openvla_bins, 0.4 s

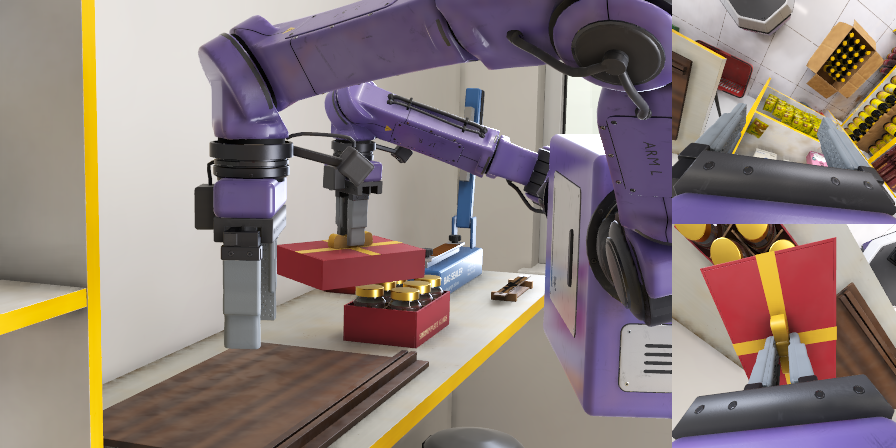R 23 20 1779, -3 98 17, 57 16 -81, 17. L -72 81 955, -1 99 14, -7 14 -99, 94. Base. Camera 1290, 1 -99 -14

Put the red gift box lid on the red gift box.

179 122 191 132 40 116 31 128 128 128 128 128 128 255 128 128 128
